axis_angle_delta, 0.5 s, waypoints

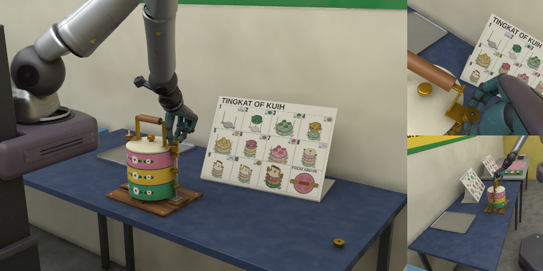R 475 -33 211, -1 19 -98, 100 6 0, 21, tips 14 27 124, 24 63 125, 6 63 125, -9 40 61, -21 39 55. Base. Camera -583 -958 659, 75 58 -30, 61 -79 -1

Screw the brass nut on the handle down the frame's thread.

position: -0.2 0.1 -0.1; rotation: -0.01 0.01 -1.00 65.2; gripper: 0.6; thumb: 0.4 1.3 -0.3; index: -0.1 -0.4 -0.1; middle: 0.0 -0.4 -0.1; ring: 0.0 0.0 -0.2; little: 0.0 0.1 -0.3
base: 0.0 0.0 0.0
